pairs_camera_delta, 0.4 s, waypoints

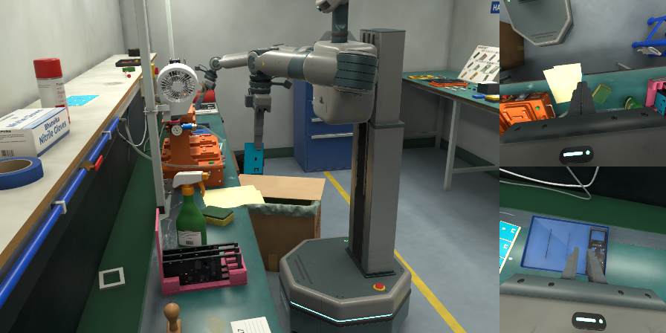R -290 -324 2455, -44 87 23, -14 -31 94, 20. L 26 -72 1440, -4 94 35, 15 35 -93, 0. Base. Camera 632, -3 -94 -33

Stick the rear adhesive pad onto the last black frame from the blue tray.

R: position x=-76 y=+26 z=+56 rotation rx=-0.2 ry=-0.7 rz=+3.7 | L: position x=+0 y=+0 z=+0 rotation rx=+0.0 ry=+0.0 rz=-0.1 grip=-1 | base forward=+0 left=+0 turn_left=+0.0
